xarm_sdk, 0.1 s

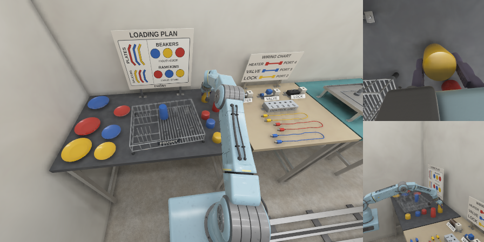R 831 -77 67, 40 6 -92, 17 -99 1, 50. Base. Camera 19 175 679, 67 -8 -73, -11 -99 0
arm.set_servo_cartesian([831.4, -77.4, 67.2, 179.5, -23.8, 9.7])
arm.set_gripper_position(591)
base.move(0.0, 0.0, 0.0)

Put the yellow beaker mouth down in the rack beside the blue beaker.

arm.set_servo_cartesian([831.4, -77.4, 77.2, 179.5, -23.7, 9.7])
arm.set_gripper_position(474)
